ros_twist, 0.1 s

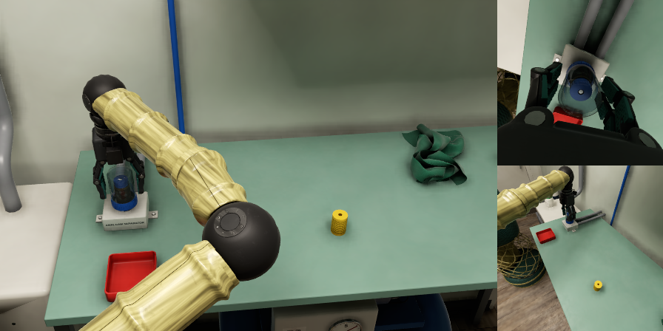R 699 0 1001, 0 0 -100, 69 -73 0, 70. Camera -5 -762 1824, 68 41 -61, 52 -86 0

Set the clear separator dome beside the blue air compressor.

twist: {linear: {x: 0.000, y: 0.000, z: 0.000}, angular: {x: 0.00, y: 0.00, z: -1.88}}
gripper: {position: 0.070}
